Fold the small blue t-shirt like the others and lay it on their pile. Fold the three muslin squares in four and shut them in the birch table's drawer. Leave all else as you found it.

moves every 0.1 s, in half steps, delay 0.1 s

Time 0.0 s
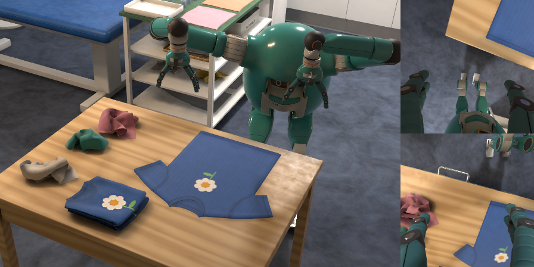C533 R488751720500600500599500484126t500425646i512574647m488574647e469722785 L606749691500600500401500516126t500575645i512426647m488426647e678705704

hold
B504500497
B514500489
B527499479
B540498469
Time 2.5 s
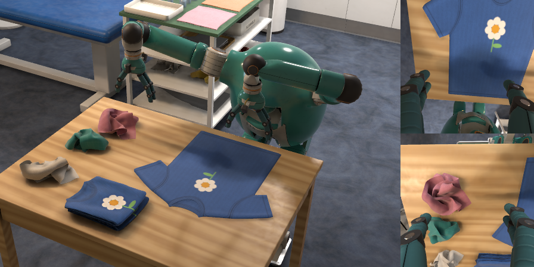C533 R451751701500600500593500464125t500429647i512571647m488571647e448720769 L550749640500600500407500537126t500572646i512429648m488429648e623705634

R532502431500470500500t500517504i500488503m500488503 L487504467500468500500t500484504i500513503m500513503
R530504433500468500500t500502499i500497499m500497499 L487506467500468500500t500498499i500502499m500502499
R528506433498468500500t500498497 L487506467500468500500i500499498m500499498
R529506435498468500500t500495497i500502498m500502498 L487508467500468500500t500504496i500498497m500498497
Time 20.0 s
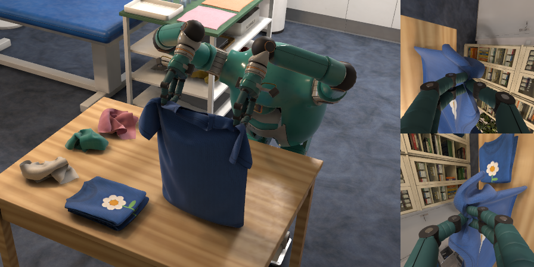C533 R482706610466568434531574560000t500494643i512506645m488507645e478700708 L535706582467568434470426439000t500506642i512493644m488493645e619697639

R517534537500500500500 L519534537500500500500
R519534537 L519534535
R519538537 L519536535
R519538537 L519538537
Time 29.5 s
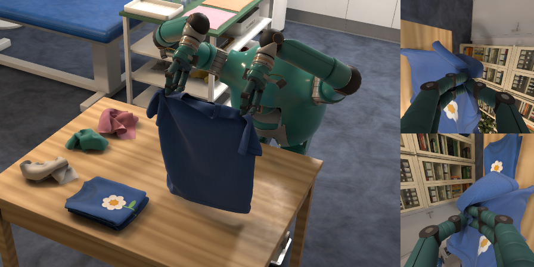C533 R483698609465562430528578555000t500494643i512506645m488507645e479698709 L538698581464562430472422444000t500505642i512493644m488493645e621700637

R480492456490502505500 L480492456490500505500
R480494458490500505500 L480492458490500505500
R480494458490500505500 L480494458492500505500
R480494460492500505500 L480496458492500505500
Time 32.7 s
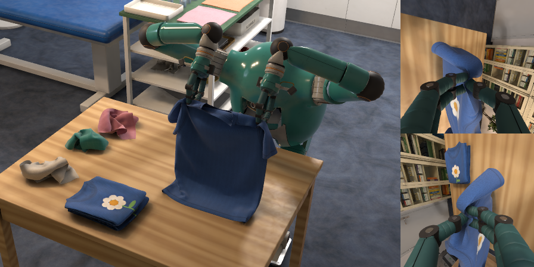C533 R501727646473580446536560571000t500494643i512506645m488507645e464703723 L556727618472580446464440429000t500505642i512493644m488493645e641704635

R520554548521500488500 L522554548521500488500
R520552546521500490500 L520554546521500488500
R520552544521500490500 L520552544519500490500
R518552545519500490500 L520550544519500490500
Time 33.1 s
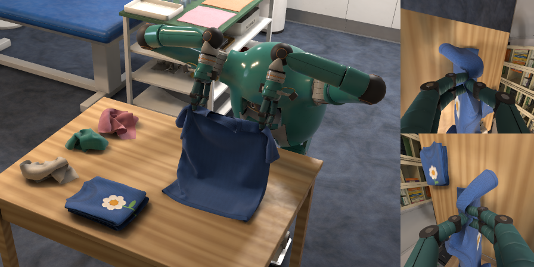C533 R506739657479589459540546579000t500494643i512506645m488507645e462705725 L560739629479589459460453421000t500505642i512493644m488493645e643706634

R518550543519500490500 L518550543519500490500
R516550541519500490500 L518550541519500490500e502506498
R515550539519500490500 L515552537519500490500
R513550535519500490500 L515548535519500490500
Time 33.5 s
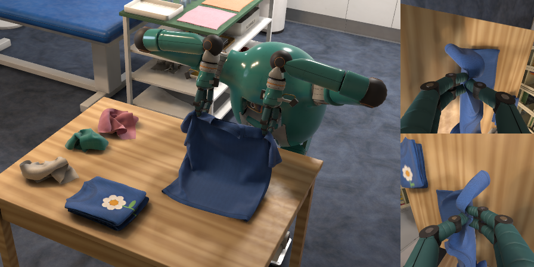C533 R509750666485595472543532584000t500494643i512506645m488507645e459709725 L564750638485595471457468416000t500505642i512493644m488493645e643708633

R510540527515500493500 L512540527515500491500
R508528519512500495500 L508528519509500493500
R505514512 L503516512506500497500
R502506504502500498500
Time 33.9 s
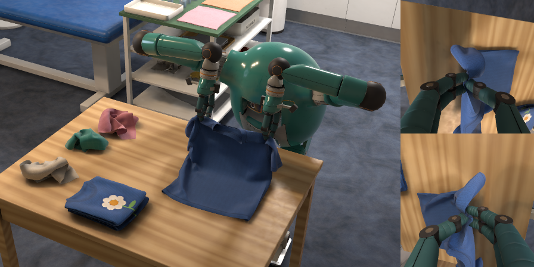C533 R511756671489597480544523587000t500494643i512506645m488507645e458711725 L566756643489597479456477413000t500505642i512493644m488493645e643710632

hold
hold
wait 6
R504508506504500500500 L504508506502500496500
R509518513506500501500 L509518515503500494500
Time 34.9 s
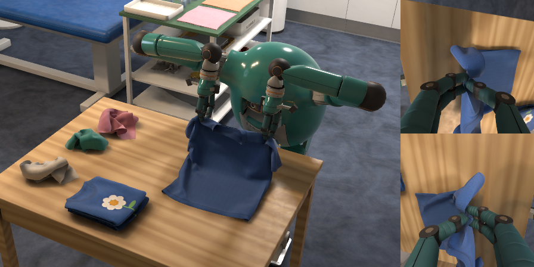C533 R511756671490597480544523587000t500494643i512506645m488507645e458711725 L566756643489597480456477413000t500505642i512493644m488493645e642711632

R514530523510502503500e505500490 L514530523505498492500
R518536527512502503500e507498487 L516536529505498488500
R520538528514500501500 L519538531507500485500
R522538528514500501500 L518538529507500487500
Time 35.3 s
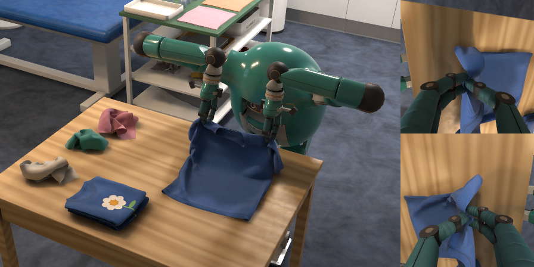C533 R515763676488599488544516588000t500494643i512506645m488507645e460712722 L569763648497598483455483412000t500505642i512493644m488493645e640712631

R522540526512502503500 L518540527507498487500
R520538526512502503500 L518540527505498488500
R520538526510500503500 L520538526503500490500
R520538524510500503500 L520538526503500490500e490504497
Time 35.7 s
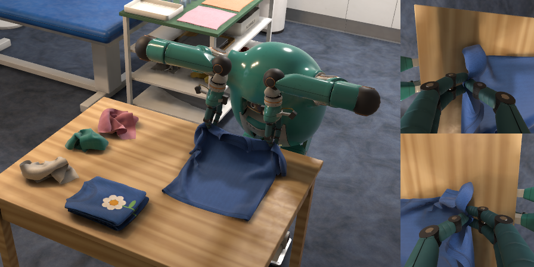C533 R519771682486599497545509589000t500494643i512506645m488507645e462714717 L573772654506599487455491411000t500505642i512493644m488493645e637714630

R520538522510502505500 L518536523503500490500
R516536521510500503500 L516534519503500490500
R511534515506500501500 L513534515
R509532511 L511532513
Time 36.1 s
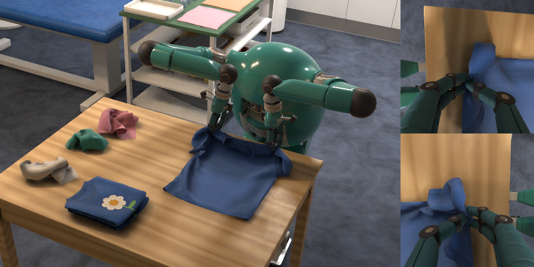C533 R523779686484599504545504589000t500494643i512506645m488507645e464716711 L577779659513599489454496411000t500505642i512493644m488493645e634716629

R509530511500500498500 L511528509502500502500
R507526509498500496500 L511526507
R503520506498500496500 L506522505502500504500
R500514504 L502514502
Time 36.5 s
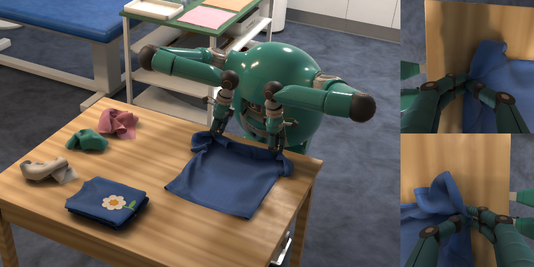C533 R525785688485599503545504589000t500494643i512506645m488507645e464719710 L579786661512599490454497411000t500505642i512493644m488493645e635719628

R500508500500500498500 L502506500
L502502500
R500500500
hold
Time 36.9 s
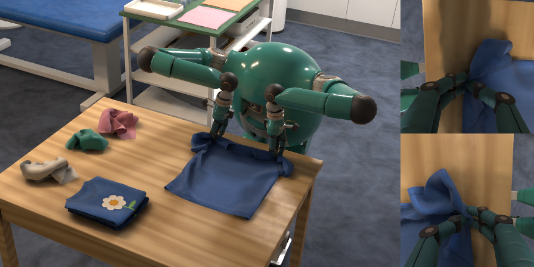C533 R525787689486599503545504589000t500494643i512506645m488507645e463720710 L580787661511599491454497411000t500505642i512493644m488493645e636720628

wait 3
Rt500520488i500483491m500482491 Lt500480488i500516492m500517491
R500500502t500517490i500485493m500484493 Lt500481489i500515493m500516492
Rt500512494i500490496m500489496 Lt500487493i500510496m500511495
R500500502502500500500t500500499i500500499m500500499 L500500502t500501500i500499500m500500499
R500500502t500491502i500508501m500507501 L500500502502498500500t500510503i500493502m500493502
R500500502t500490502i500508501m500507501 Lt500511503i500492502m500492502
